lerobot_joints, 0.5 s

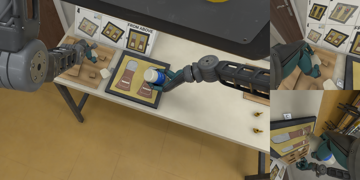R joints -4 36 -63 89 91 -40 138, 149 4 131, 25 95 -21, -78 6 -63, 12, tips 15 33 122, 21 59 124, 4 60 123, -13 63 121. L joints -43 -6 13 88 4 -3 40, 198 306 54, 30 -29 -91, -68 -73 1, 27, tips 17 -18 107, 16 -75 108, 6 -44 66, -10 -41 58. Torso joints 665. Base. Camera -280 -44 793, 45 12 -88, 35 -93 5
{"right_j1.pos": -4.5, "right_j2.pos": 35.7, "right_j3.pos": -63.2, "right_j4.pos": 89.2, "right_j5.pos": 91.2, "right_j6.pos": -40.0, "right_j7.pos": 137.9, "right_grip.pos": 12, "right_thumb_x.pos": 15.4, "right_thumb_y.pos": 32.6, "right_thumb_z.pos": 122.4, "right_index_x.pos": 20.6, "right_index_y.pos": 58.6, "right_index_z.pos": 123.6, "right_middle_x.pos": 4.4, "right_middle_y.pos": 60.0, "right_middle_z.pos": 123.3, "right_ring_x.pos": -12.6, "right_ring_y.pos": 62.9, "right_ring_z.pos": 121.0, "left_j1.pos": -42.8, "left_j2.pos": -5.8, "left_j3.pos": 12.8, "left_j4.pos": 88.2, "left_j5.pos": 3.9, "left_j6.pos": -2.7, "left_j7.pos": 40.4, "left_grip.pos": 28, "left_thumb_x.pos": 16.7, "left_thumb_y.pos": -17.9, "left_thumb_z.pos": 107.2, "left_index_x.pos": 16.2, "left_index_y.pos": -75.3, "left_index_z.pos": 107.8, "left_middle_x.pos": 6.2, "left_middle_y.pos": -44.4, "left_middle_z.pos": 65.6, "left_ring_x.pos": -9.8, "left_ring_y.pos": -41.4, "left_ring_z.pos": 58.5, "t1.pos": 664.6, "forward.pos": 0.0, "left.pos": 0.0, "turn_left.pos": 0.0}

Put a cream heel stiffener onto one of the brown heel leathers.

{"right_j1.pos": -7.6, "right_j2.pos": 50.1, "right_j3.pos": -57.1, "right_j4.pos": 95.2, "right_j5.pos": 91.9, "right_j6.pos": -36.4, "right_j7.pos": 120.2, "right_grip.pos": 0, "right_thumb_x.pos": 16.6, "right_thumb_y.pos": 42.5, "right_thumb_z.pos": 120.5, "right_index_x.pos": 20.0, "right_index_y.pos": 52.1, "right_index_z.pos": 121.8, "right_middle_x.pos": 4.4, "right_middle_y.pos": 60.0, "right_middle_z.pos": 123.2, "right_ring_x.pos": -12.5, "right_ring_y.pos": 60.8, "right_ring_z.pos": 120.2, "left_j1.pos": -51.9, "left_j2.pos": 3.1, "left_j3.pos": -0.4, "left_j4.pos": 98.2, "left_j5.pos": 3.0, "left_j6.pos": -3.3, "left_j7.pos": 37.3, "left_grip.pos": 12, "left_thumb_x.pos": 16.6, "left_thumb_y.pos": -21.9, "left_thumb_z.pos": 106.3, "left_index_x.pos": 16.5, "left_index_y.pos": -71.3, "left_index_z.pos": 106.8, "left_middle_x.pos": 6.3, "left_middle_y.pos": -44.5, "left_middle_z.pos": 65.6, "left_ring_x.pos": -9.8, "left_ring_y.pos": -41.5, "left_ring_z.pos": 58.4, "t1.pos": 664.7, "forward.pos": 0.0, "left.pos": 0.0, "turn_left.pos": 0.0}
